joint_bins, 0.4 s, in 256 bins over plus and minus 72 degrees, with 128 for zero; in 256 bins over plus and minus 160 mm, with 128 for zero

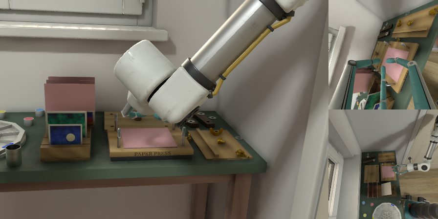R joints 40 78 -123 119 -60 -65 -40, 370 -334 117, 87 1 -50, -50 6 -87, 19, tips 0 -17 199, 14 9 199, -14 8 199. Torso joints 484. Base. Camera -451 -380 380, 95 2 -30, 4 -100 5

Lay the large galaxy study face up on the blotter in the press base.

134 116 142 150 195 102 115 34 128 128 129 128 128 128 128 128 128 128 128 128 128
